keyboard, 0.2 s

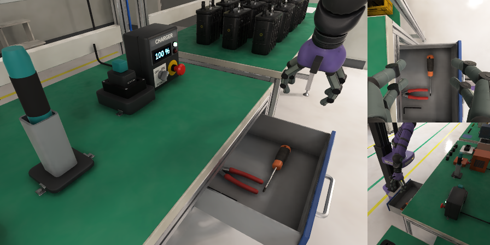R 310 296 549, 12 94 33, 83 9 -56, 74, tips 18 -45 147, 18 45 146, -18 45 147, -18 -45 147. Camera 1166, -2 58 82, 100 3 0

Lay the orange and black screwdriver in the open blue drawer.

esc
